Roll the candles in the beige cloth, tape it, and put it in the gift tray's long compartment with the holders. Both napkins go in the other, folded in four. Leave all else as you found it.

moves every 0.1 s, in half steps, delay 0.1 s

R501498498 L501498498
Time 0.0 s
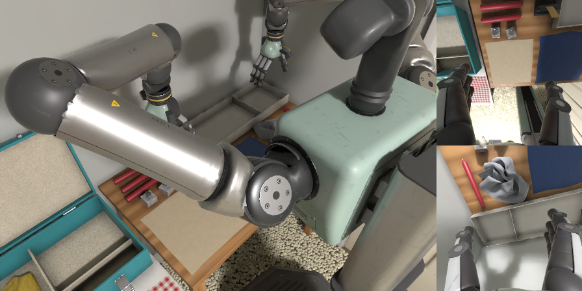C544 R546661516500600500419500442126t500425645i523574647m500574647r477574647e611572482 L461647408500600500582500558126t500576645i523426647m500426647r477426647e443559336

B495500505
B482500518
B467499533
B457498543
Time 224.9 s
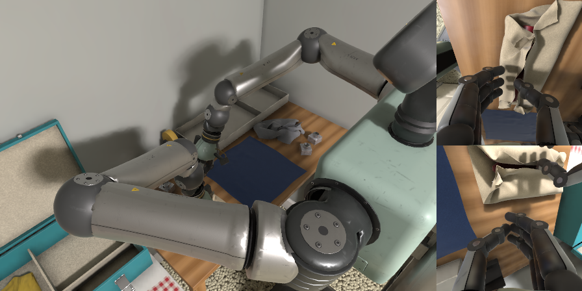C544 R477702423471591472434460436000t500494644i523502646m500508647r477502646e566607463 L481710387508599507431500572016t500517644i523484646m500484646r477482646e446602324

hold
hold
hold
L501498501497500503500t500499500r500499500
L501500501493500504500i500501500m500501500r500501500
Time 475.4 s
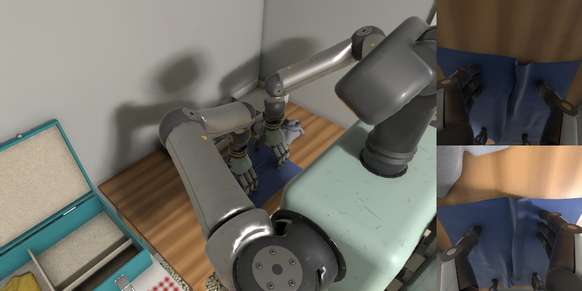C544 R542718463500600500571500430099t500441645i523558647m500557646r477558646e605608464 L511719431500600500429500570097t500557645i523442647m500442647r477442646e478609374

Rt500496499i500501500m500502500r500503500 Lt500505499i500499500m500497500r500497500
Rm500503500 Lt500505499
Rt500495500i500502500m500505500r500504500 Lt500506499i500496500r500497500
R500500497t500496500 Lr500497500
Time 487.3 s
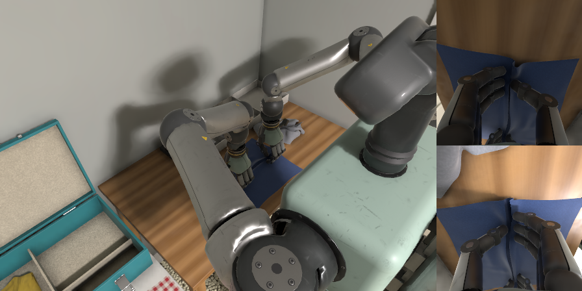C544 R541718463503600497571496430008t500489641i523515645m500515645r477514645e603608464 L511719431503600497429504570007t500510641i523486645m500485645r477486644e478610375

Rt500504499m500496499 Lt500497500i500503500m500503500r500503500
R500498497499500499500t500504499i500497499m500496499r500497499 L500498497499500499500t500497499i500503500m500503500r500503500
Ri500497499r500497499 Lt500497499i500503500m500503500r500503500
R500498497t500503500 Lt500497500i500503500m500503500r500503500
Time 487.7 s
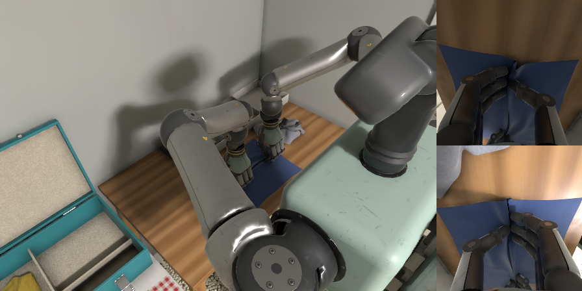C544 R541718463504600496571494430000t500493640i523511645m500511644r477511645e602608464 L511719431504600496429506570001t500507641i523489645m500488645r477489644e478610375

Ri500498500m500498500r500498500 Lt500497500i500503500m500503500r500503500
Ri500498500m500498500r500498500 L500498497500500497500
Rt500502500i500498500m500497500r500498500 Lt500497499i500503499m500504499r500503499
Ri500498500r500498500 L499500499t500496499r500503500
Rt500502500i500498500m500496500r500498500 Li500503500
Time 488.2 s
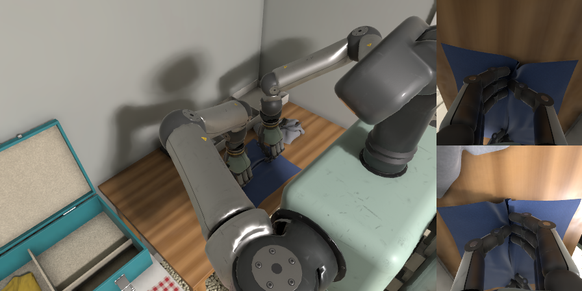C544 R541718463504600496571494430000t500495640i523509644m500510645r477508644e602608464 L511719431505600496429507570000t500505641i523492645m500490645r477491645e478610374

Ri500498500m500496499r500498500 Li500502500m500504499r500502500
Rt500503499i500498500r500498500 Li500502500r500502500
Ri500498500m500496499r500498500 Lt500496499m500505499
Rt500504499i500498500 Li500502500r500502500
Rm500495499 Lm500506498r500502499
Rr500498500 Lt500495498i500502500m500506498r500503499
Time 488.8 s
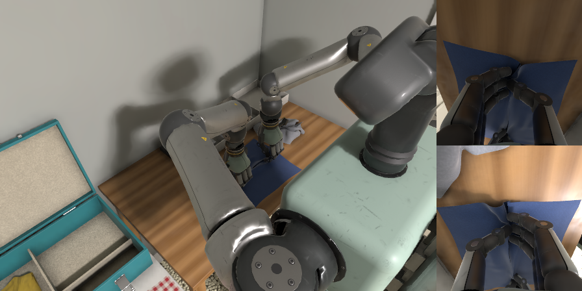C544 R541718463504600496571494430000t500496640i523505644m500509646r477505644e602608464 L511719431505600496429507570000t500504641i523495644m500490646r477494645e478610375

Rt500503499i500498500m500494498
hold
Rt500504499 Li500502499m500507498
Rm500493498r500499500
Lt500495498
Rt500505498i500499499
R501500499499500499500m500492497r500498499
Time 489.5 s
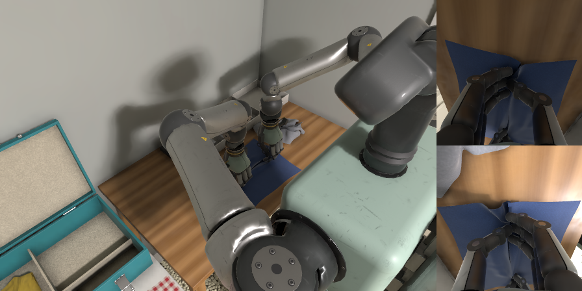C544 R541717463504600496571494430000t500497641i523503644m500510647r477503644e602608464 L511719431505600496429507570000t500504642i523496644m500491646r477495644e478610375

Lr500502500
Ri500499500
R500500497r500499500
R500498497 L500500497t500494498r500502499
R501496499 L500498497
R501492499 L499494496i500502500r500502499
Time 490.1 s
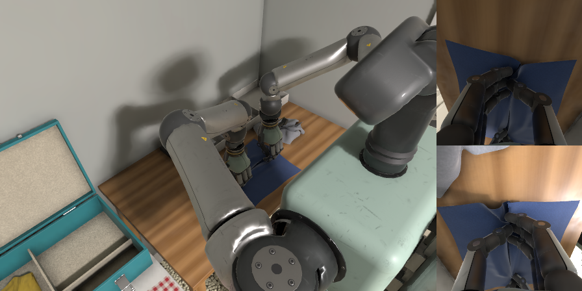C544 R541717463505600495571493430000t500498641i523502644m500510647r477502644e601608464 L511718431505600496429507570000t500504642i523497644m500491646r477496645e478610375

R500488497m500492497 L499488496t500494497m500508497r500502499
R499484499499500499500 L500484497499500499500
R499482499 L500482497i500501500r500502500
R500484497499500499500 L500484497499500499500i500501500
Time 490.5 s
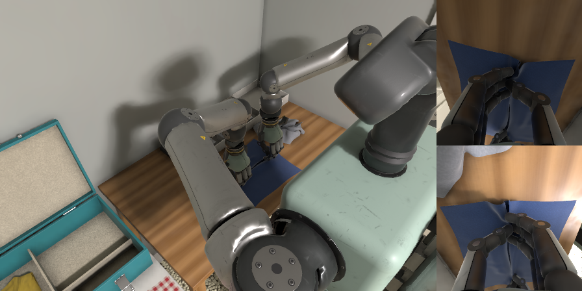C544 R542715463505600495571493430000t500498641i523502644m500510647r477501644e602607464 L511717431505600495429507570000t500502642i523498644m500491647r477498644e477609374

R500486497 L500486497m500509497
R500488497 L501490499t500495498
L500494497i500501500
hold
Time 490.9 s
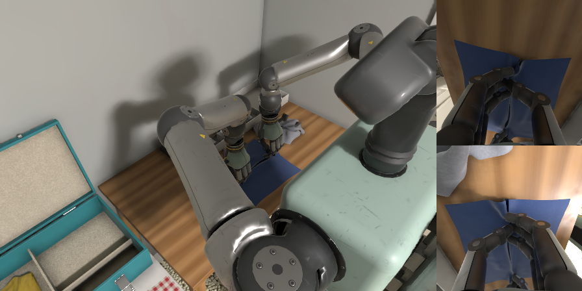C544 R541713463506600494571492430000t500498641i523502644m500510647r477501644e602606464 L511714431506600494429508570000t500502641i523499644m500490647r477499644e477608374

Rt500499501i500503501m500494498r500503501 Lm500510497r500501500
Rt500495502i500505502m500497499r500505502 Lt500499500i500498501m500508498r500498501
Rt500495502i500504502 Lt500504502i500496502m500505499r500496502
L500498497
Rt500491503i500507502m500503500r500507502 Lt500509502i500491502m500498499r500491502
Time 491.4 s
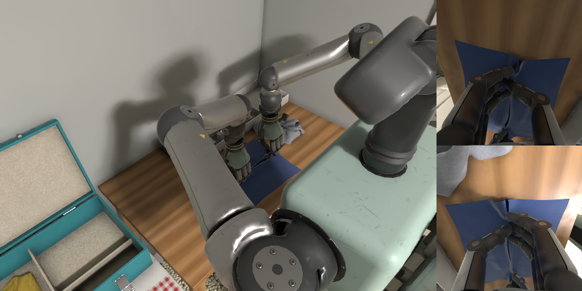C544 R541713463506600494571492430000t500496642i523505645m500510647r477504645e602605464 L511714431506600494429508570000t500502642i523499644m500490648r477499645e477608374

Rt500480503i500518502m500511500r500518502 Lt500521502i500479502m500490499r500479502
Rt500473502i500527501m500524500r500526501 Lt500528502i500474501m500475500r500474501
Rt500474501i500521500m500520500r500520500 Lt500526501m500479500r500480500
Ri500516499m500517499r500516499 Lt500518499i500483499m500482499r500484499
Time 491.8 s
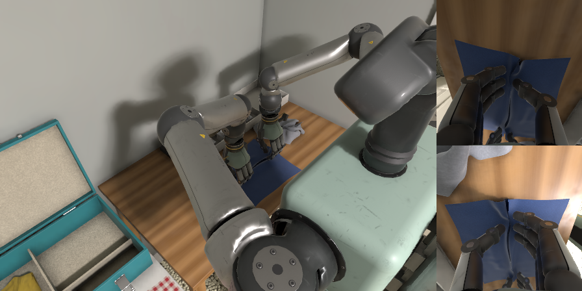C544 R541713463506600494571492430021t500480645i523520647m500519647r477520648e602605464 L511714431506600494429508570020t500519645i523481647m500482647r477481647e477608374

Lt500510499
Rt500496499
Lr500497500
Rm500501500
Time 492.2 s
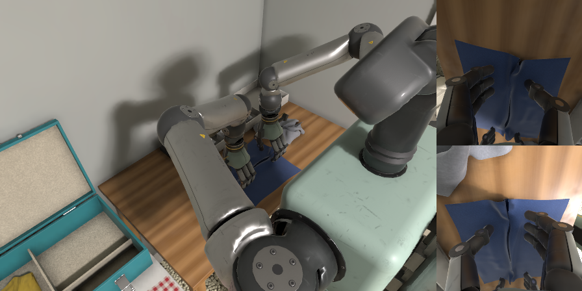C544 R541713463506600494571492430054t500463645i523535647m500535646r477535647e602605464 L511714431506600494429508570054t500536645i523465647m500465646r477465647e477608374

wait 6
R500498497501500501500
L500498497501500501500
hold
hold
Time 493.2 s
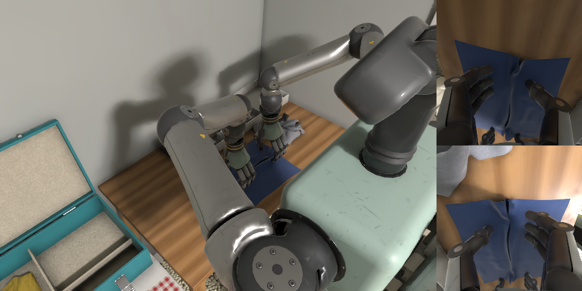C544 R541713463505600495571493430055t500463645i523536646m500535646r477536647e603606464 L511714431506600495429508570056t500537645i523464646m500464646r477464647e477608374

L500500497
R500500497501500501500 L500500497501500501500
hold
hold
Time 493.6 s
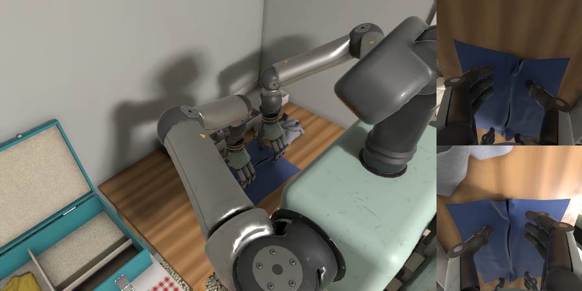C544 R541713463505600495571493430055t500463645i523536646m500535646r477536647e603606464 L511714431505600495429507570056t500537645i523464646m500464646r477464647e477608374

R500498497503500500500 L500498497501500501500
L500500497
R500498497501500501500
L500500497501500501500
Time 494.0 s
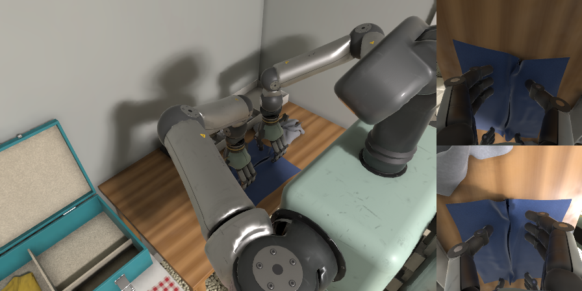C544 R541713463504600496571494430055t500463645i523536646m500535646r477536647e603606464 L511714431504600496429506570056t500537645i523464646m500464646r477464647e477607374

R500500500501500501500
L500500497501500501500
R500500497
R500500497501500501500 L499500496503500500500
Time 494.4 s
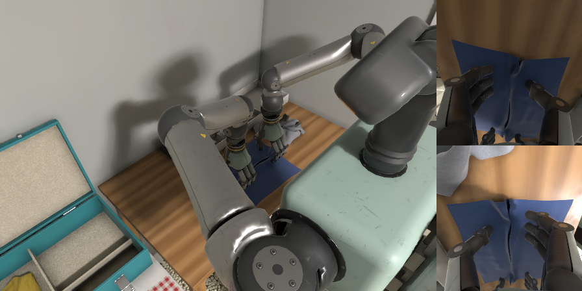C544 R541713463503600497571495430055t500463645i523536646m500535646r477536647e604606464 L511714431503600496429505570056t500537645i523464646m500464646r477464647e478607374

hold
R500498497501500501500 L500500497501500501500
R500500497
R500500497501502501500 L500500497501500501500
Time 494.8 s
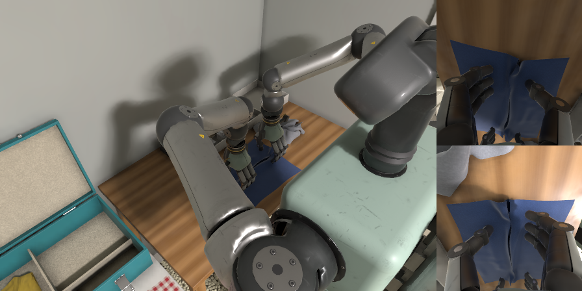C544 R541714463502600497571496430055t500463645i523536646m500535646r477536647e604606464 L511715431503600498429504570056t500537645i523464646m500464646r477464647e477608374

R500500497
R500500497503500500500 L500500497501500501500
L500500497
R500502497501500501500 L502502496501500501500
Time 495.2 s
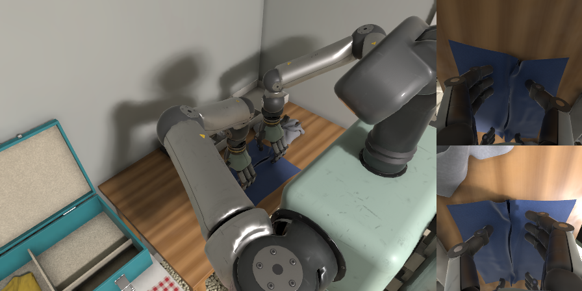C544 R541714463502600498571498429055t500463645i523536646m500535646r477536647e605606464 L511715431502600498429502570056t500537645i523464646m500464646r477464647e477608374

R500504497 L500504497
R502506496 L500506497
R500508497 L500508497501500501500
R500510497501500501500 L500510497
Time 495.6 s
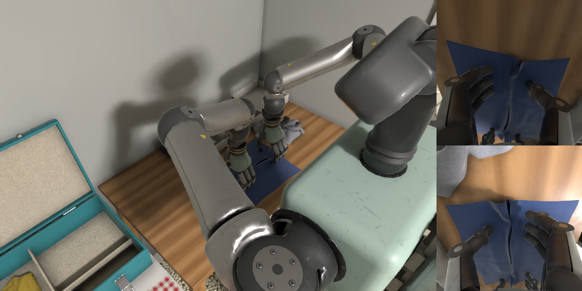C544 R541715463501600499571498429055t500463645i523536646m500535646r477536647e605607464 L511716431501600499429502570056t500537645i523464646m500464646r477464647e477608374

R500510497 L500510497503500500500
R500508497 L500508497
R500504497t500499500i500501500m500502500r500502500 L500504497501500501500t500502500i500499500m500499500r500498500
Rt500497500i500502500 Lt500503500i500498500m500498500r500497500
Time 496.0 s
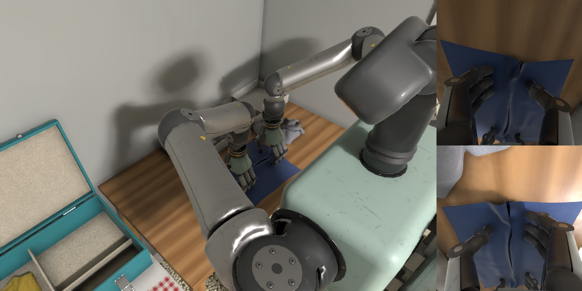C544 R541717463500600499571499429055t500463645i523536646m500535646r477536647e605608464 L511718431501600500429500570056t500537645i523464646m500464646r477464647e477610374

Li500497500m500497500r500496500
Ri500502500r500502500
Rt500497500i500503500r500503500 Li500497500r500496500
Rt500495500i500504500m500503500r500505500 Lt500503500i500495500m500495500r500494500
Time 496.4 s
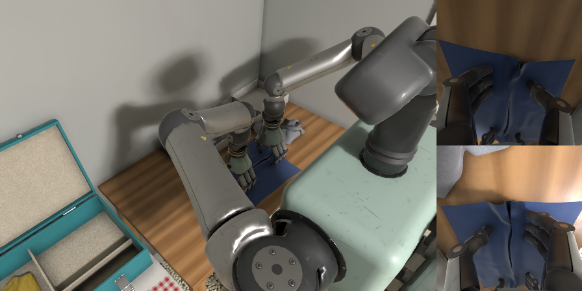C544 R541718463500600499571499429057t500462645i523537646m500537646r477536646e605608464 L511718431500600500429500570059t500540645i523462646m500463646r477463646e478610374

Rt500495501i500504501
Rt500495501i500504501 Lt500503500i500496501m500495501r500495501
Rt500496501i500504501m500503501r500503501 Lt500503500i500497501m500496501
Rt500495500i500504500m500502500 Lt500504500i500496501m500495501r500495501
Rt500495500i500505500m500502500r500501500 Lt500502500
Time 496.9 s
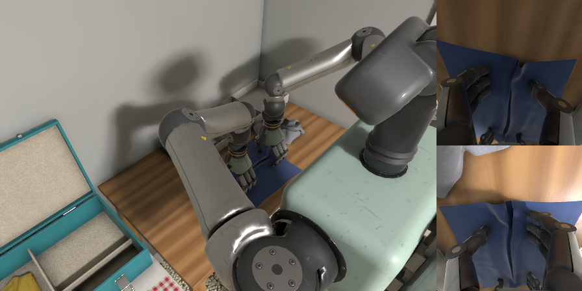C544 R541718463500600499571499429064t500458645i523540647m500540646r477541647e605608464 L511718431500600500429500570067t500542645i523458647m500458647r477457647e478610374

Rt500494500i500505500m500503500r500501500 Lt500504500i500494500m500494500r500494500
R501502499t500495500i500505500r500502500 Lt500502500i500495500r500496500
R500502500t500494500i500505500m500503500r500504500 Lt500505500i500493499m500493499r500494499
Rt500496500
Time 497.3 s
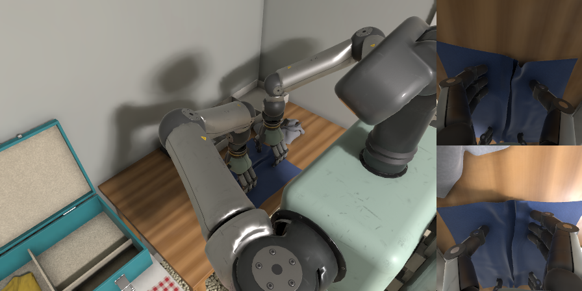C544 R541718463500600499571499430071t500454645i523545647m500542647r477542647e605608464 L511718431500600500429500570074t500545645i523453647m500453647r477453647e478610374

Rm500502500r500504500 Lr500495499
Rt500497500i500503500m500504500r500504500 Lt500503500i500497500m500497500r500496500
Ri500502500r500504500 Lt500504500i500497500m500497500r500496500
R500502497t500496500i500503500m500505500r500505500 Lt500505500m500498500
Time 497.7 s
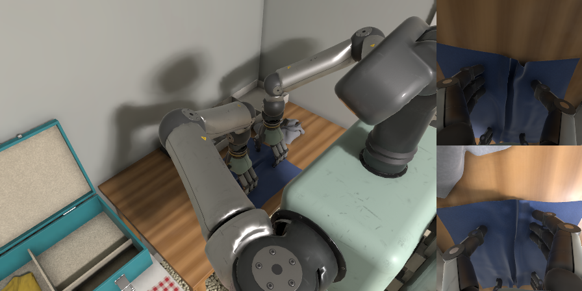C544 R541718463500600499571499429076t500451645i523548647m500544646r477546647e605608464 L511719431500600500429500570082t500548645i523449646m500449646r477448646e478610374

Rt500497500m500504500 Lt500507500i500496500m500497500r500497500
Rt500497500i500503500m500505500r500504500 Lt500506500i500497500
Rt500497500i500503500m500504500r500504500 Lt500508500i500496500m500496500r500496501
R501502499m500504500r500503500 Li500497500m500496500
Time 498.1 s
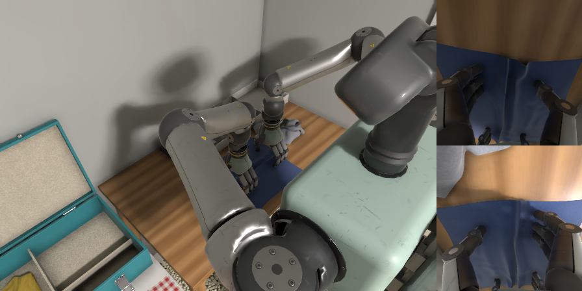C544 R541718463500600499571499429082t500449645i523550647m500548646r477549647e605608464 L511719431500600500429500570089t500553645i523446646m500446646r477446646e478610374

Rm500502500
Rt500497500i500502500m500503500r500502500 L499502496t500504499i500499500m500499500r500498500
Rm500502500r500501500 Lt500502500r500498500
R500502497t500495500i500503500m500503500r500502500 Lt500502500r500497500
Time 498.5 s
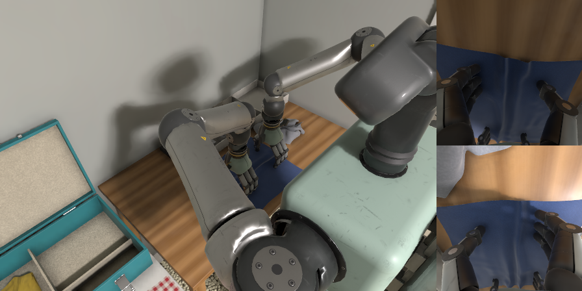C544 R541718463500600499571499430087t500447645i523552647m500552647r477552647e605608464 L511719431500600500429500570099t500559645i523443646m500442646r477443647e477610374

Li500498500m500499500r500496500
R500502500t500495500i500503500m500503500r500503500 Li500499500
Ri500503500m500503500r500503500 Lt500503500i500496500m500497500r500495499
Lt500503500m500497500
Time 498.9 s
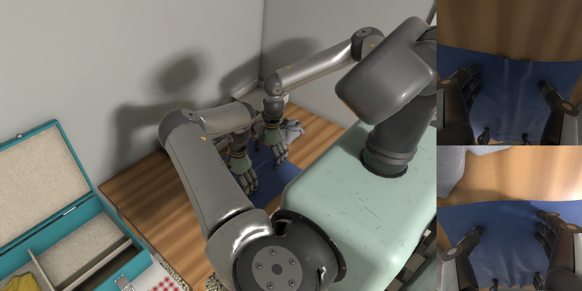C544 R541718463500600499571499430093t500444645i523554647m500555647r477554647e604608464 L511719431500600500429500570101t500561645i523442646m500442646r477439647e477610374

Rt500497499 Lt500503500r500497500
Rt500496499i500503500m500503500 L500500497i500498500r500501500
Lt500504500i500496500m500496500r500500501
Li500496500r500501500
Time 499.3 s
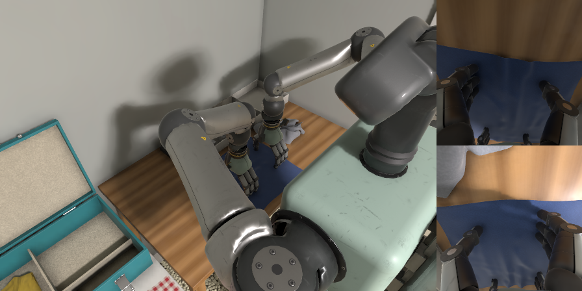C544 R541718464500600499571499429096t500442645i523556647m500556647r477556647e604608464 L511719431500600500429500570107t500564645i523439647m500440646r477436646e478610374

Ri500501500r500499500 Li500496500m500496500
Rt500496500i500502499m500504499r500501500 Li500499500
Lt500503500i500499500m500498500r500498500
Ri500501500 L500500497r500497500
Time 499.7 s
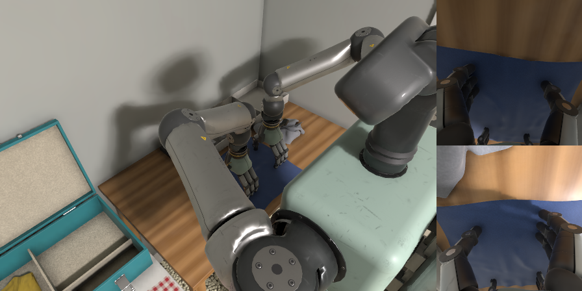C544 R541718463500600499571499430100t500440644i523559646m500558646r477556647e604608464 L511719431500600500429500570114t500567645i523435647m500435646r477436646e478610374

Ri500499500m500500501 Lt500502500
Rt500498500i500499500r500503500 Lm500499500
Rt500497500i500500501r500504500 Lt500503499i500497500m500497500r500497500
Rt500498500i500501500r500504500 Lm500498500
Rr500504500 Li500497500
Rt500498501i500501500m500501500 Lt500502500
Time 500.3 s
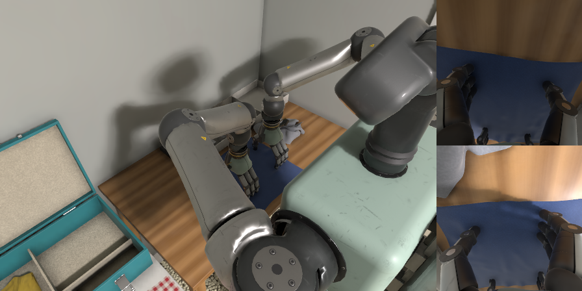C544 R541718463500600499571499430104t500438644i523559646m500559647r477560647e604608464 L511719431500600500429500570121t500571644i523432647m500432646r477431646e478610374

Rt500498500r500501500 Lt500500501i500498500m500498500r500498501
Li500498500
Rt500499500m500501499r500499500
Li500501500
Lt500499500
Lt500498500m500501500r500501499
hold
Rt500500501m500500501
Rt500501500 Lt500499501r500501500
Li500501500
R499498499m500499500 L500496497
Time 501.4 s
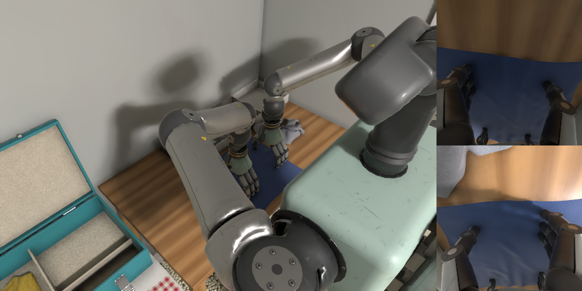C544 R541718463500600500571500430106t500437645i523560647m500561647r477560647e605608464 L511719431500600500429500570122t500571645i523431646m500431646r477431646e478610374

R499496499 L499494496t500498500m500501500r500501500
R499490499 L497490497
R499486499 L499486499499500499500t500499500i500501500m500501500r500502500
R497488497 L499488499m500501500
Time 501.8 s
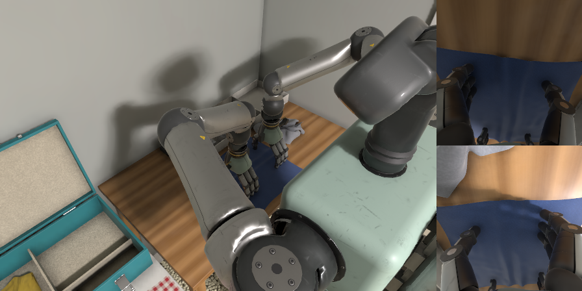C544 R541717464500600499571499430104t500438645i523560647m500560647r477560647e604608464 L511718431500600500429500570119t500569645i523432647m500432646r477432646e477609374

R496494498 Li500501500m500502500r500502500
R496496501 L497496500t500498500i500501500
R494498505 L493498504t500494501i500503501m500503501r500503501
R493498507 L491498508t500498500i500503500m500502500r500502500
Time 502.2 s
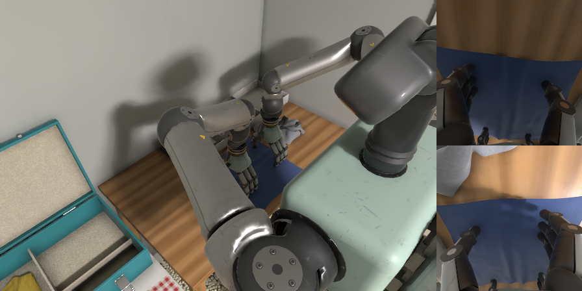C544 R540716464500600499571499429104t500438645i523560647m500560647r477560647e604608464 L510716431500600499429501570116t500568645i523433647m500434646r477434646e477608374

R491498505 L491500508i500501500
R490498507 L490498507t500497501i500502501m500503501r500503501
R491498508 L490498507t500499500i500501500m500502500r500502500
R493498507 L490498507t500497500i500504500m500503500r500503500
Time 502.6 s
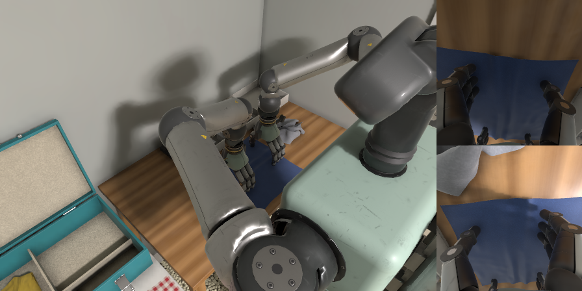C544 R538716466501600499571499429104t500438645i523560647m500560647r477560647e602608464 L508716434500600499429501570111t500565646i523436647m500437647r477437647e478609374

R493498504 L493500507t500499500i500501500m500501500r500501500
R496498501 Lt500501499i500499499
L499500499t500498499i500501499m500501499r500501499
R500502497 L497502497t500499500i500501500m500501500r500501500
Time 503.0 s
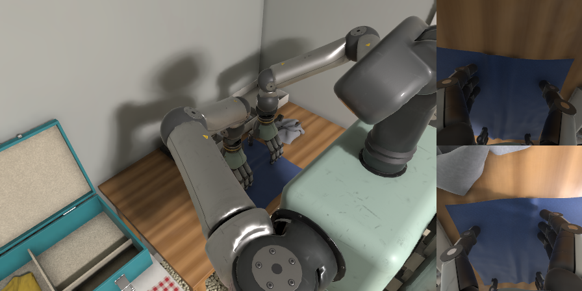C544 R536716468500600499571499429104t500438645i523560647m500560647r477560647e601608464 L507717435500600499429501570108t500564646i523437647m500438647r477438647e479609375

R500504497 L497504497t500500499m500499500r500500499
R499506499 L500506497501500501500t500499500i500501500m500501500r500501500
R500508497 L500506497t500496500i500503500m500503500r500503500
R501506499 L502506496t500498500i500501500m500502500r500501500
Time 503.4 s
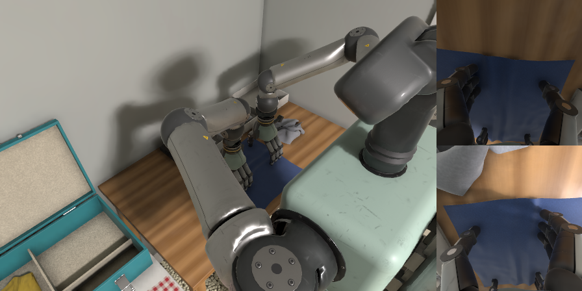C544 R536717468500600499571499429104t500438645i523560647m500560647r477560647e600608464 L506718435500600500429500571106t500563645i523439647m500439647r477440646e479610375

R501502499 L500504497503500500500t500496500i500501500r500502500
Lt500501500i500499500m500499500r500499500
L500502497t500501500
Rt500501500
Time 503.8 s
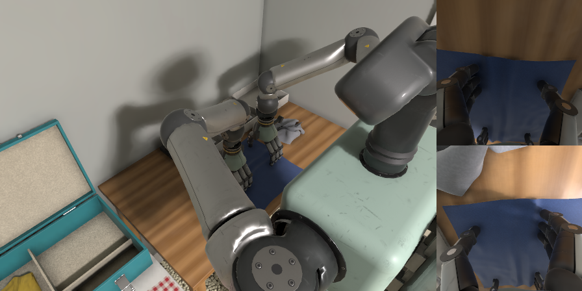C544 R536718468500600500571500429104t500438645i523560647m500560647r477560647e600609464 L506718435500600501429499571102t500560645i523440647m500440647r477441646e478610375

hold
Rt500502500i500499500m500499500r500499500 Lt500499500i500501500m500501500r500501500
R500502497t500503501i500498500 Lt500497500r500502500
Rt500507501i500496500m500497500r500497500 L500502497t500494501i500503501m500503501r500504501
Rt500508502i500496501m500496501r500496501 Lt500493501i500504501m500504501r500504501
Rt500508501 Lt500494501
R501502499i500497501m500497501r500497501 L499502499
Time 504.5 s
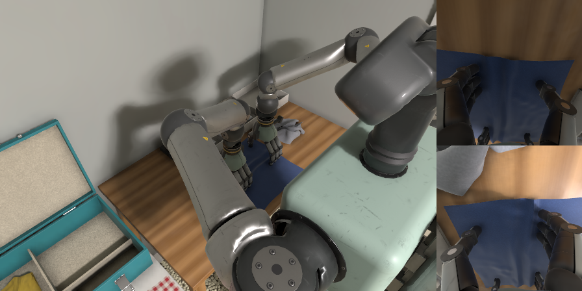C544 R536718468500600500571500429099t500441645i523557647m500557647r477558647e600609464 L506718435500600500429500571098t500557646i523441647m500442647r477442647e478610375

R500504500 L497502500
R499504501i500498500m500498500r500498500 L496504501t500497500r500503500
R497504503t500504501m500498500 L494504503m500503500
R497504503i500498500m500497500r500498500 L494504503t500498500i500503500
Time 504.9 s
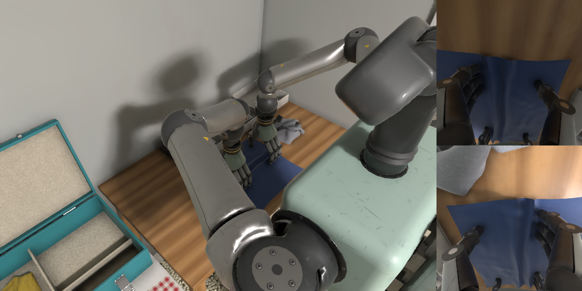C544 R536717468500600500571500429094t500444645i523556647m500556647r477556647e600609464 L506718436500600501429500571094t500554646i523442647m500442647r477443647e479610375

R497504503t500503500i500498500r500498500 L494504503t500498500m500503500r500503500
R496504504t500503500i500497500m500497500r500497500 L493504504t500498500i500504500m500503500
R496504504 L493504504t500498500m500503500r500503500
R496504504t500502500i500497500m500497500r500497500 L493504504t500498500i500504500m500503500r500503500
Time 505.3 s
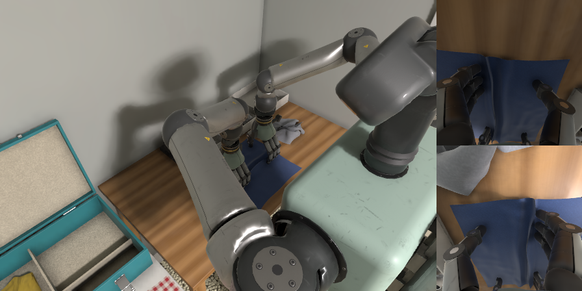C544 R535717469499600500571500429087t500449646i523554647m500554647r477554647e599609464 L505718437500600501429499571089t500551646i523444647m500444647r477446647e479611375

R497504503t500502500i500497500m500497500r500497500 L494504503500500500500t500498500m500503500r500503500
R497504503 L496504501t500498500i500504500m500504500r500503500
Rt500502500i500497500m500497500r500497500 L496504501t500498500i500504500r500503500
R500504500i500497500m500497500r500497500 Lt500498500m500504500r500503500
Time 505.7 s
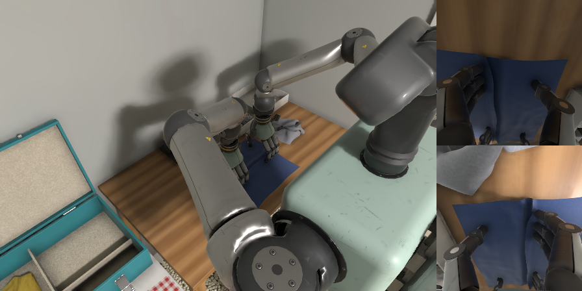C544 R534717470500600500571500430081t500452645i523551647m500551647r477551647e598609464 L504718438500600501429500570083t500548646i523446647m500447647r477448647e480611375

Rt500502500i500497500m500497500r500497500 Li500504500r500503500
Rt500501500m500497500 Lt500498499i500504500m500504500r500504500
Ri500498500r500498500
Lt500497499i500504500m500504500r500504500
R501504499t500499500
Lt500500501
